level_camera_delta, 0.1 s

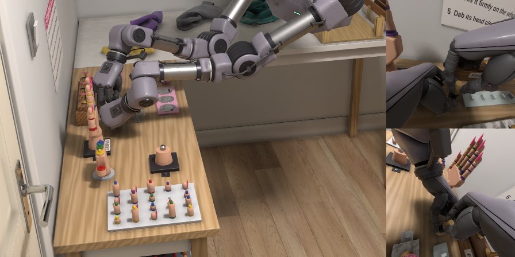R -296 884 1826, -1 100 -3, -50 -3 -86, 6, tips 13 36 124, 21 57 125, 5 58 125, -12 43 56, -28 40 51. L -296 925 1820, -7 69 72, 96 -16 25, 8, tips 13 -32 124, 22 -64 125, 5 -45 63, -12 -43 56, -28 -40 51. Base. Camera 949, -2 47 88, 100 5 0

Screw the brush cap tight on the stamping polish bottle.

R500500500500500500494t512533484i499485494m500484491r500500500l500499500 L500500500500500500492t509470487i497532484m500500500r500500500l500500500 B500500500
